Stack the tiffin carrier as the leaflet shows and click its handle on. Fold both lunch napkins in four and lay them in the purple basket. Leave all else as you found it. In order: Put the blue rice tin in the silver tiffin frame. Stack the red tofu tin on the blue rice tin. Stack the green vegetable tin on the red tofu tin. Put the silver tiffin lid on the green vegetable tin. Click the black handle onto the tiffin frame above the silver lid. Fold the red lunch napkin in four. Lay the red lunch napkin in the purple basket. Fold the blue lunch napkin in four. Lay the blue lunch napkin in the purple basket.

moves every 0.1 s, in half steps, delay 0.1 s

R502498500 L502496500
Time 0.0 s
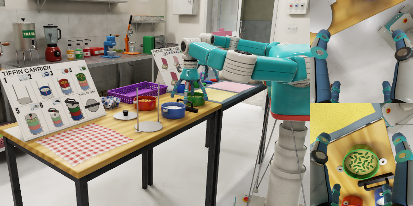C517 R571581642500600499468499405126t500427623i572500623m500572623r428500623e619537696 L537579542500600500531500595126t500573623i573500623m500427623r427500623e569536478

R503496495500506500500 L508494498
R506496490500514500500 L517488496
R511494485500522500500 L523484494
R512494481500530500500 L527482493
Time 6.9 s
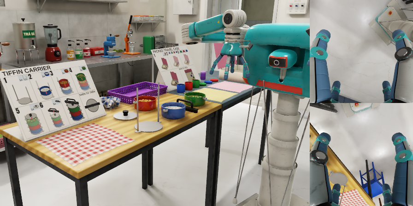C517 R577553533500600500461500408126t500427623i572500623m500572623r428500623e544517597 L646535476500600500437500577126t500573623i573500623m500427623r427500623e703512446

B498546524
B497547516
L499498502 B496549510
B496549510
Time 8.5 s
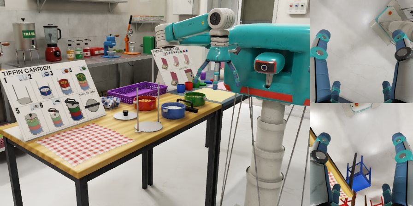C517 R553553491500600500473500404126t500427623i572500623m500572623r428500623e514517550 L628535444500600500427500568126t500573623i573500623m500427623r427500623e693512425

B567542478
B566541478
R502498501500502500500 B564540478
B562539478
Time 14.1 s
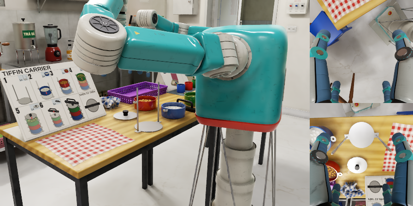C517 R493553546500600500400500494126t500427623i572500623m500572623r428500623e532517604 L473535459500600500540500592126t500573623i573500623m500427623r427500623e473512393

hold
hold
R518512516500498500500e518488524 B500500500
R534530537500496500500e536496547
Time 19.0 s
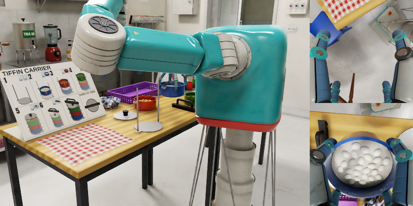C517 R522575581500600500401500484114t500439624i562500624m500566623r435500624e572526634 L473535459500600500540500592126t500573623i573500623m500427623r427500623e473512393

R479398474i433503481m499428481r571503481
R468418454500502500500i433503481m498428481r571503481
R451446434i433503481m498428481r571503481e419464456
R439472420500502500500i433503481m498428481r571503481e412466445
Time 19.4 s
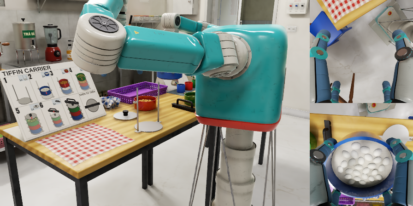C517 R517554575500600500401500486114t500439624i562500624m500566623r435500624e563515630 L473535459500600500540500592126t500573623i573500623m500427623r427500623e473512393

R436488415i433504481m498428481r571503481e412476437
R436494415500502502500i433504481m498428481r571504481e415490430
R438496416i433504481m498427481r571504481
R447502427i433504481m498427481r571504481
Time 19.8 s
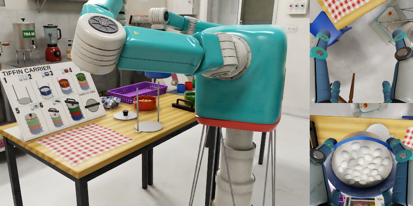C517 R503551557500600500401500487114t500439624i562500624m500566623r435500624e543510616 L473535459500600500540500592126t500573623i573500623m500427623r427500623e473512393

R462508448t500545494i433504481m498427481r571504481
R478508470500502500500i433504481m498427481r571504481
R493502489i433504481m498427481r571504481
Ri433504481m498427481r571504481
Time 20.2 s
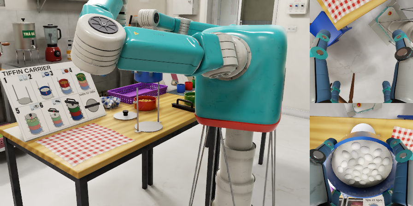C517 R494553545501600500401501488114t500439624i562500624m500566623r435500624e533511605 L473535459500600500540500592126t500573623i573500623m500427623r427500623e473512393

Ri433504481m498427481r571504481
Rt500544495i434504482m498427481r571504481
R501506498i434505482m497427481r571504481
R503526497498498500500i434505482m497427481r571504481
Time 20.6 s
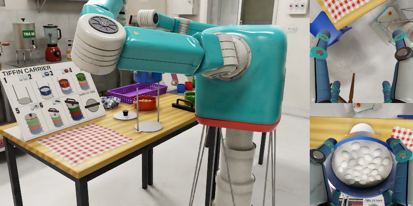C517 R494553545501600500401501488114t500439624i562500624m500566623r435500624e533511605 L473535459500600500540500592126t500573623i573500623m500427623r427500623e473512393

R505548497i434505482m497427481r571505481
R504560499i434505482m497427481r571505481
R502554500i434505482m497427481r571505481
R501538498i434505482m497427481r571505481
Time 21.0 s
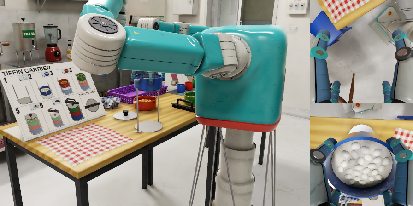C517 R494563545501600499401501487114t500439624i562500624m500566623r435500624e533517606 L473535459500600500540500592126t500573623i573500623m500427623r427500623e473512393

R504524499i434505482m497427481r571505481
R504518499i434505482m497427480r571505480
R502512500t500543495i434505482m497427480r571505480
Ri434505482m497427480r571505480
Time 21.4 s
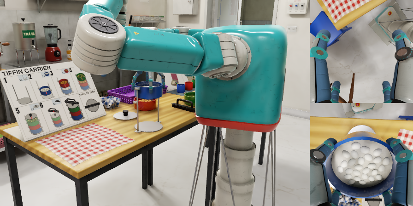C517 R494571545501600499401500487114t500439624i562500624m500566623r435500624e533521606 L473535459500600500540500592126t500573623i573500623m500427623r427500623e473512393

Ri435505482m497427480r571505480
Ri435506482m497427480r571505480
Ri435506482m497427480r571505480
R502508500i435506482m497427480r571505480
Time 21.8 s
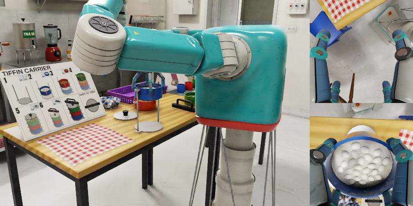C517 R494572545501600499401500487114t500439624i562500624m500566623r436500624e533522606 L473535459500600500540500592126t500573623i573500623m500427623r427500623e473512393

R502530500i435506482m497427480r571506480
R502554500i435506482m497427480r571506480
R501568498i435506482m497427480r572506480
R501574498t500542496i435506483m497427480r572506480
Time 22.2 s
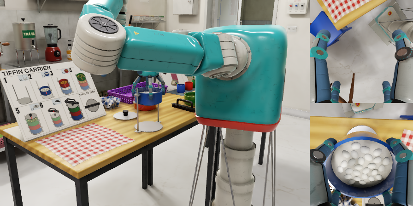C517 R494579545501600499401500487114t500439624i562500624m500566623r436500624e533526606 L473535459500600500540500592126t500573623i573500623m500427623r427500623e473512393

R502576500i435506483m496427480r572506480e503538497
R502572500i435506483m496427480r572506480
R502564500i436506483m496426480r572506480
R501550498i436507483m496426480r572506480
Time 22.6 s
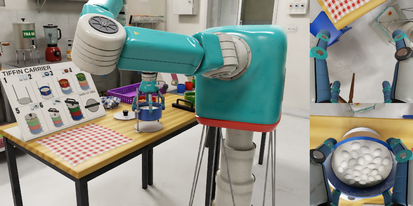C517 R494596545501600499401500488114t500439624i562500624m500566623r436500624e534535605 L473535459500600500540500592126t500573623i573500623m500427623r427500623e473512393

R502534500i436507483m496426480r572506480
R502518500i436507483m496426480r572506480
R502504500i436507483m496426480r572506480
Ri436507483m496426480r572506480
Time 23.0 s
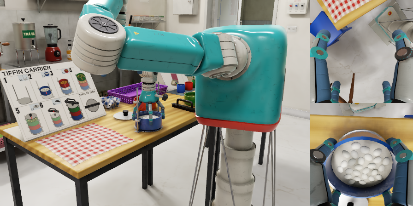C517 R494605545501600499401500487114t500439624i562500624m500566623r435500624e534540604 L473535459500600500540500592126t500573623i573500623m500427623r427500623e473512393

Ri436507483m496426480r572506480
Rt499541496i436507484m496426480r572507480
R502500500t500521501i465503499m497459500r540503499
Rt500501500i500500501m500500501r500500501
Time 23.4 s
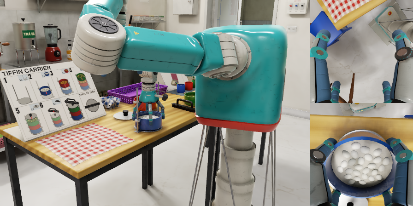C517 R494605545501600500401501487114t500439624i562500624m500566623r436500624e534540604 L473535459500600500540500592126t500573623i573500623m500427623r427500623e473512393

Rt500499500i501500500m500501500r499500500
Rt500498500i502500500m500502500r498500500
Rt500497501i503500501m500502501r498500501
Rt500491500i506500500m500503501r496500501
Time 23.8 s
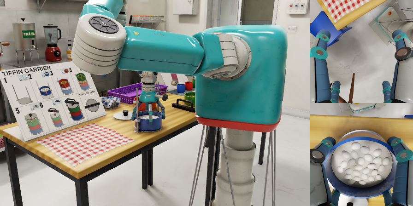C517 R494605544500600499401500487120t500436624i564500624m500569623r432500623e534540604 L473535459500600500540500592126t500573623i573500623m500427623r427500623e473512393

Rt500491499i506500499m500503500r496500500
Rt500495499r497500500
hold
R502498500i502500500r501500500
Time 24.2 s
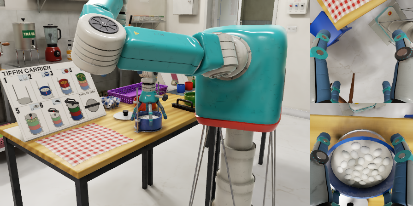C517 R494605545500600499401500487126t500427623i571500624m500573623r427500623e534540604 L473535459500600500540500592126t500573623i573500623m500427623r427500623e473512393

Ri501500500r501500500
Rr501500500
R502488500
R502472500
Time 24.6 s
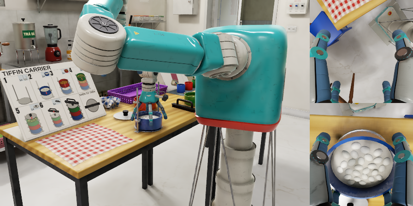C517 R494605545500600499401500487126t500427623i572500624m500574623r427500623e535540604 L473535459500600500540500592126t500573623i573500623m500427623r427500623e473512393

R500452500
R500434500
R502418500
R502404500
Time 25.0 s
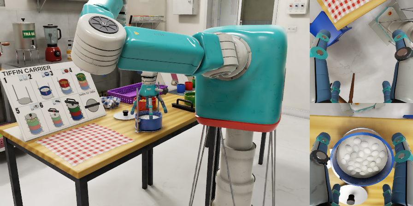C517 R494596545500600499401500487126t500427623i572500624m500573623r427500623e534535605 L473535459500600500540500592126t500573623i573500623m500427623r427500623e473512393

R502400500e494442501
R500398500e496438501
R500398500
R502400500
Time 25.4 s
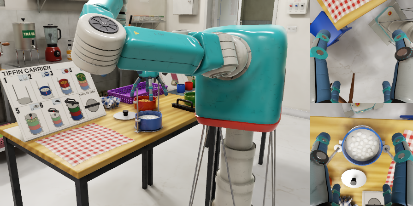C517 R494575545500600499401500487126t500427623i572500624m500573623r427500623e533523606 L473535459500600500540500592126t500573623i573500623m500427623r427500623e473512393

R502410500
R502430500
R502456500
R500480500
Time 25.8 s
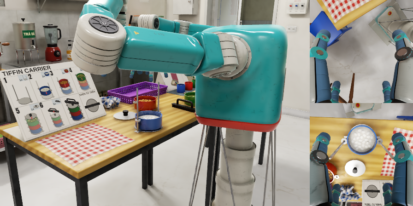C517 R494557545500600499401500487126t500427623i572500624m500573623r427500623e533513606 L473535459500600500540500592126t500573623i573500623m500427623r427500623e473512393

hold
R502498500
hold
R501504512
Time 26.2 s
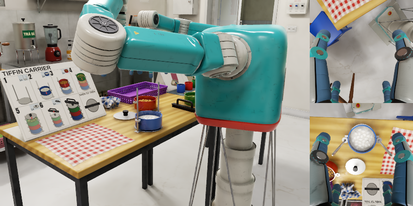C517 R494554545500600499401500487126t500427623i572500624m500573623r427500623e533512605 L473535459500600500540500592126t500573623i573500623m500427623r427500623e473512393

R498512533
R496524559
R495532580
R495536590
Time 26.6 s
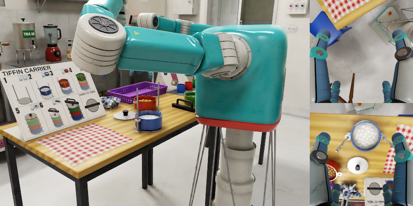C517 R494557552500600499401500487126t500427623i572500624m500573623r427500623e537514610 L473535459500600501540500592126t500573623i573500623m500427623r427500623e473512393

R494538592500502500500
R494538592
R494538592500504500500
R494538592500506500500e541512531
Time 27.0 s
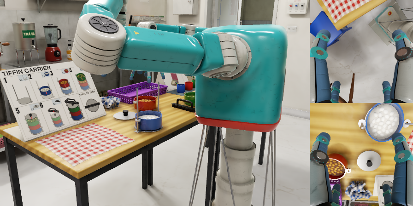C517 R492566572501600499401500488126t500427623i572500624m500573623r427500623e546519620 L473535459500600501540500592126t500573623i573500623m500427623r427500623e473512393

R494538592502506500500
R492538593502506501500
R494538592500506502500
R493538590500506500500
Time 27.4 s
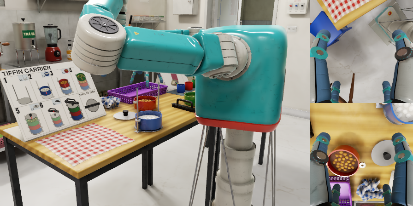C517 R490575593500600500400500493126t500427623i572500624m500573623r427500623e554522626 L473535459500600500540500592126t500573623i573500623m500427623r427500623e473512393

R493538590502508500500
R495538573
R499538546500504502500
R499528521
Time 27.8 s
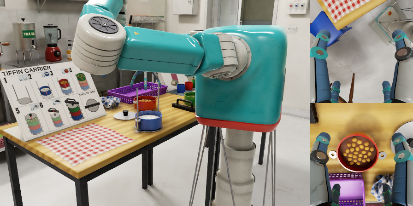C517 R488584611501600500400501497126t500427623i572500624m500573623r427500623e558527628 L473535459500600500540500592126t500573623i573500623m500427623r427500623e473512393

R499512506
hold
hold
hold
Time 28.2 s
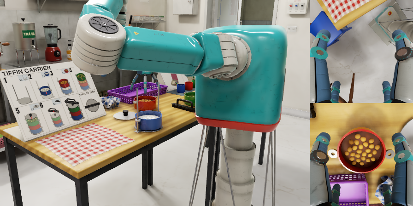C517 R488589614500600500400500498126t500427623i572500624m500573623r427500623e559529628 L473535459500600500540500592126t500573623i573500623m500427623r427500623e473512393

hold
R501496498
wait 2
R500522500
R500548502500502500500
R500558502
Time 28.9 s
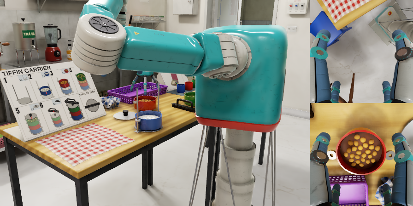C517 R488592614500600500400500499126t500427623i572500624m500573623r427500623e559530628 L473535459500600500540500592126t500573623i573500623m500427623r427500623e473512393

R500556502e494522493
R502550500
R502540500
R502522500
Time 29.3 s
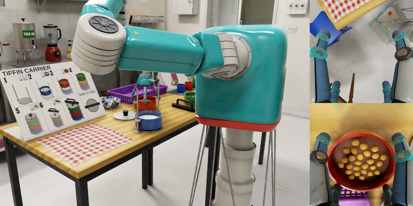C517 R488604614500600500400500499126t500427623i572500624m500573623r427500623e558535626 L473535459500600500540500592126t500573623i573500623m500427623r427500623e473512393

hold
hold
hold
Rt500509500i492500500m500491501r508500500
Rt500512500i489500500m500487501r512500500
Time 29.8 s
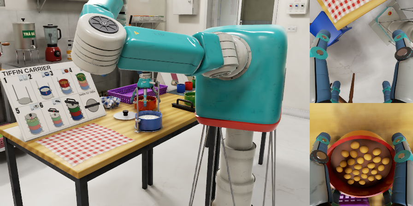C517 R488606614500600500400500499126t500427623i572500624m500573623r428500623e558537626 L473535459500600500540500592126t500573623i573500623m500427623r427500623e473512393

Rt500511500i490500499m500488500r511500500
Rt500506500i499500500m500501500r498500500
Rt500515503i475500503m500474503r526500503
Rt500533501i448500496m500446496r554500496
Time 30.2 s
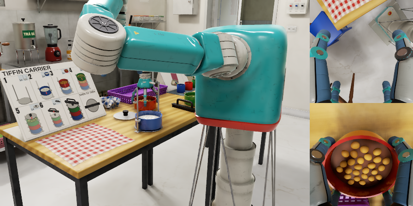C517 R488606615500600500400500499118t500436623i565500623m500568623r433500623e558537626 L473535459500600500540500592126t500573623i573500623m500427623r427500623e473512393

Rt500548495i430500481m500427481r572500481
Ri431500481
hold
Rm500427481
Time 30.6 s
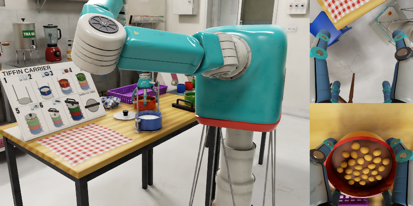C517 R487606615500600500400500499113t500439624i562500624m500566623r435500624e558537626 L473535459500600500540500592126t500573623i573500623m500427623r427500623e473512393

Ri432501481r572501481
Ri433501481r572501481
R501484498
R502462493i433501481m499427481r571501481
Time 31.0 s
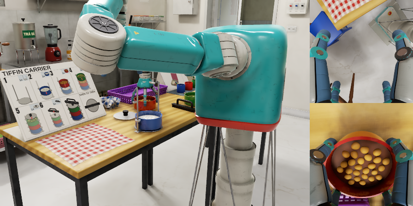C517 R488606614500600500400500499114t500439624i562500624m500566623r435500624e558537626 L473535459500600500540500592126t500573623i573500623m500427623r427500623e473512393

R502436481i432501481m499427481r571501481 L502496500
R504420460500498500500i433501481m499427481r571501481
R505414445t500543494i435502481m499427482r572502482
R505414439500496500500i437502481m499426482r573502482
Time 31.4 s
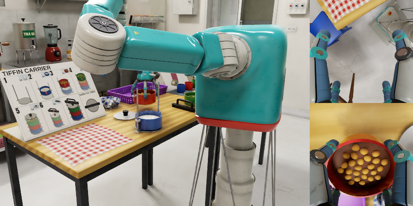C517 R488593608500600500400500498112t500442625i557500625m500567623r432500623e558532627 L473535459500600500540500592126t500573623i573500623m500427623r427500623e473512393

R507416438i438503481m498426482r574502482
R507416436500496500500i439503482m498426482r574503483
R507416436i439504482m497426482r574503483e479458489
R507416436500496500500i439504482m497426482r575504483e478458487
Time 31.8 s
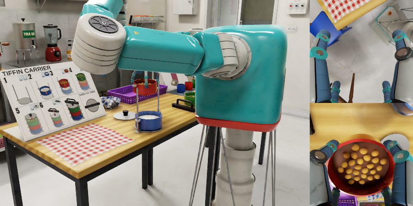C517 R489575595500600500400500496111t500443625i557500626m500567623r432500623e555524626 L473535459500600500540500592126t500573623i573500623m500427623r427500623e473512393

R507416438500496500500i439504481m496426482r575504482e477460483
R505414439i439505482m496426482r575504482e477460481 Le501494498
R506424431500496502500t499540494i440505482m495426482r575505482e474464478
R509440420500496500500i440505482m495426482r575505482e466470469
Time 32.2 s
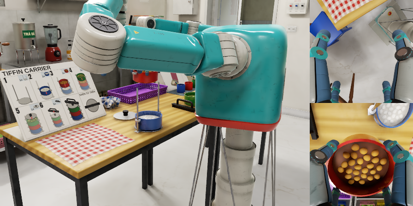C517 R491558581500600500400500493111t500443625i557500626m500567623r432500623e551515623 L473535459500600500540500592126t500573623i573500623m500427623r427500623e473512393

R509456411500496500500i440505483m495426482r575505482
R509478405500496500500i441506483m495426482r575505482
R510490401500496500500t499539495i441506483m494425482r575505482
R510496401500496500500i441506483m494425481r575506481
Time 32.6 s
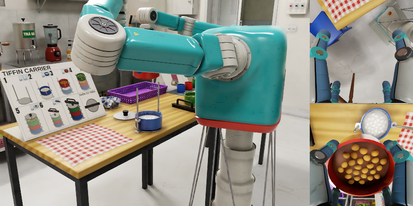C517 R492551562500600500400500490111t500443625i557500626m500567623r432500623e542510615 L473535459500600500540500592126t500573623i573500623m500427623r427500623e473512393

R508500416t499539495i442506484m494425481r576506482
R508508440498498500500t499538495i442507484m494425481r576506481
R506510466t499538495i443507484m493425481r576506481
R503504487t499538495i443507484m493425481r576506481
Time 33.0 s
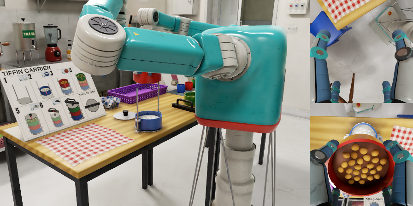C517 R494552546500600500401500488111t500443625i557500626m500567623r432500623e534510606 L473535459500600500540500592126t500573623i573500623m500427623r427500623e473512393

Rt499538495i443507485m493425481r576506481
Rt499537496i444508485m493425481r576507481
Rt499537496i444508486m493425481r576507481
Rt499537496i444508486m492425481r576507481
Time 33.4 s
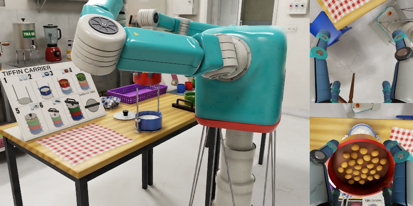C517 R494553545500600499401500488111t500442625i557500626m500567623r432500623e533511605 L473535459500600500540500592126t500573623i573500623m500427623r427500623e473512393

Rt499536496i445508486m492425481r576507481
Rt499536496i445509486m492425480r576507480
R502496500t499536496i446509486m492425480r576508480
Rt499536496i446509486m491425480r577508480
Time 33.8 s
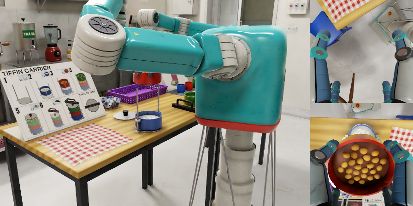C517 R494553545500600499401500488111t500442625i557500626m500567623r432500623e533511605 L473535459500600500540500592126t500573623i573500623m500427623r427500623e473512393

Rt499535496i447510487m491424480r577508480
Rt499535496i447510487m491424480r577508480
R502498500t499535496i447510487m491424480r577508480
R505514495498498500500t499535497i448510488m490424480r577508480
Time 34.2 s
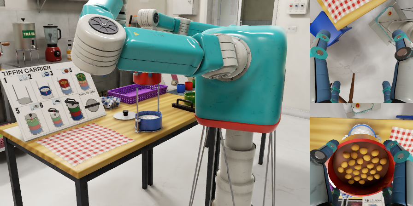C517 R494553545500600499401500488111t500442625i557500626m500567623r432500623e533511605 L473535459500600500540500592126t500573623i573500623m500427623r427500623e473512393

R510532491496498499500t498534497i448511488m490424480r577509480
R509548494496500499500t498534497i449511488m490424480r577509480 L502498500
R503554497t498534497i449511489m490424480r577509480
R501544498t498533497i449511489m490424480r577509480
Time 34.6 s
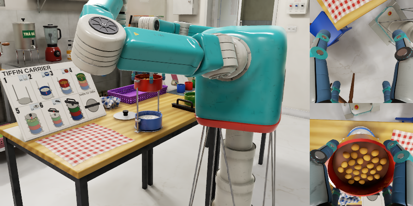C517 R495562544501600497401501488111t500442625i557500626m500567623r432500623e533515606 L473535459500600500540500592126t500573623i573500623m500427623r427500623e473512393

R501526498t498533497i450512489m489424479r577509479
R501516498t498533497i450512489m489424479r577509479
R502512500t498533497i451512489m489424479r578510479
R502506500t498532497i451512489m489424479r578510479
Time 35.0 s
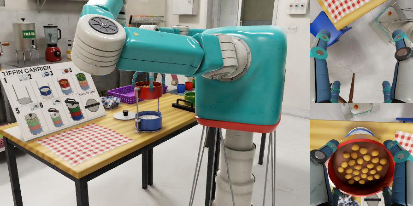C517 R495568543501600497401500488111t500442625i557500626m500567623r432500623e533520606 L473535459500600500540500592126t500573623i573500623m500427623r427500623e473512393

Rt498532497i451513489m489424479r578510479
Rt498532497i451513489m489424479r578510479
Rt498532497i451513489m489424479r578510478
R502498500t498532497i451513489m489424479r578510478
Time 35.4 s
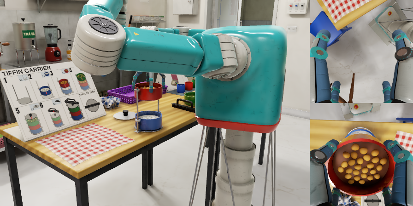C517 R495569544501600497401500488112t500442625i557500625m500567623r432500623e533521606 L473535459500600500540500592126t500573623i573500623m500427623r427500623e473512393

R502516500t498532497i451513489m489424479r578510478
R502538500t498532497i451513489m489424479r578510478
R502556500t498532497i451513489m489424479r578510478
R502564500t498532497i451513489m489424479r578510478e501534498
